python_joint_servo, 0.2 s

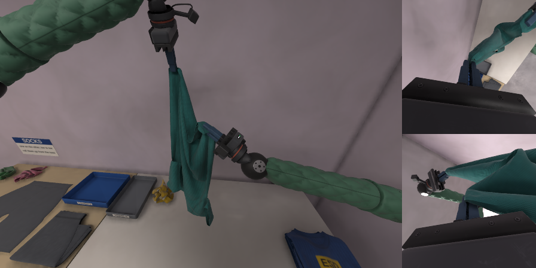R joints 69 48 -73 136 119 25 35, 594 36 738, 33 81 49, 35 38 -86, 3. L joints 121 44 -77 110 96 -103 -23, 674 160 931, 48 0 -88, -88 1 -48, 4. Torso joints 938. Base. Head 6 26. Camera 157 9 929, 89 9 -44, 10 -99 0
right.servo_j([1.198, 0.835, -1.280, 2.378, 2.069, 0.438, 0.607])
right.gripper.move(0.003)
left.servo_j([2.115, 0.771, -1.344, 1.927, 1.682, -1.794, -0.405])
left.gripper.move(0.004)
torso.move(0.938)
base.move(0.000, 0.000, 0.000)
head.move(0.101, 0.450)

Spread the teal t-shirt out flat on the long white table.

right.servo_j([1.295, 0.865, -1.331, 2.364, 2.115, 0.349, 0.751])
right.gripper.move(0.000)
left.servo_j([2.115, 0.771, -1.344, 1.927, 1.684, -1.794, -0.405])
left.gripper.move(0.000)
